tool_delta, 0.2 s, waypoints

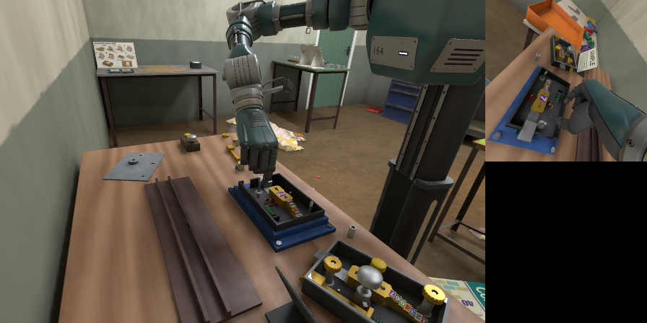R 51 276 497, -1 100 0, 32 0 -95, 19, tips 15 23 125, 15 70 126, 6 44 74, -10 40 66, -21 39 59. Base. Camera 361, 2 45 89, 100 -4 0

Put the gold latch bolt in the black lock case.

R502460496500500523491t501508498i501491498m500500497r500500498l500500498 B499500500
